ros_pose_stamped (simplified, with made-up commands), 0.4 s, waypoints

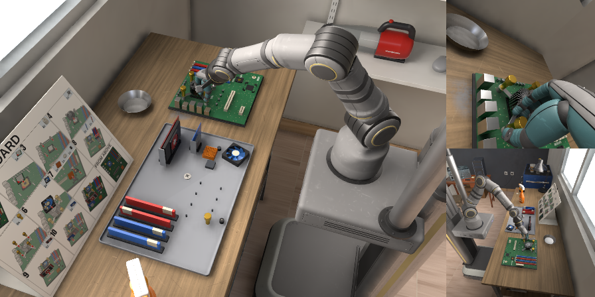R 525 -98 70, 1 0 -100, 71 -70 1, 25, tips 14 23 104, 17 57 105, 4 63 107. Base. Camera 207 797 926, 18 -63 -76, -95 -31 3
pose: {position: {x: 0.5246, y: -0.0981, z: 0.0697}, orientation: {x: 0.922, y: 0.387, z: 0.004, w: 0.001}}
gripper: {position: 0.0245}
thumb: {thumb_x: 0.0143, thumb_y: 0.0228, thumb_z: 0.1043}
index: {index_x: 0.0175, index_y: 0.0569, index_z: 0.1054}
middle: {middle_x: 0.0040, middle_y: 0.0630, middle_z: 0.1068}
base: {forward: 0.0000, left: 0.0000, turn_left: 0.000}

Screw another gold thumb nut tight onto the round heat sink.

pose: {position: {x: 0.5047, y: -0.1110, z: 0.0680}, orientation: {x: 0.923, y: 0.384, z: 0.002, w: -0.001}}
gripper: {position: 0.0109}
thumb: {thumb_x: 0.0131, thumb_y: 0.0224, thumb_z: 0.1047}
index: {index_x: 0.0175, index_y: 0.0553, index_z: 0.1053}
middle: {middle_x: 0.0032, middle_y: 0.0545, middle_z: 0.1045}
base: {forward: 0.0001, left: 0.0000, turn_left: 0.000}
